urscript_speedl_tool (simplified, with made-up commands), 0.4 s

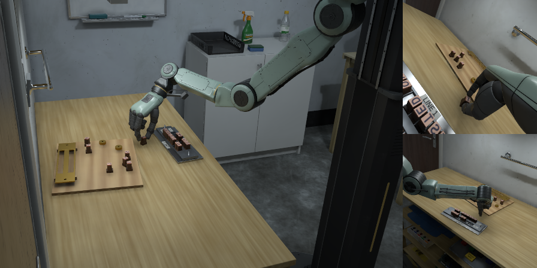R -188 739 1501, -10 99 -10, -71 -14 -69, 10, tips 20 36 149, 21 77 150, 8 52 89, -13 48 80. Base. Camera 774, 2 43 90, 100 -4 0

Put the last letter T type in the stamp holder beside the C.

speedl(in_tool([0.000, 0.000, 0.000, 0.00, 0.00, 0.00]), a=5)
rq_move(255)
set_thumb([0.000, 0.014, 0.000])
set_index([0.001, -0.014, 0.000])
set_middle([0.000, 0.000, 0.000])
set_ring([0.000, 0.000, 0.000])
set_base([0.000, 0.000, 0.000])
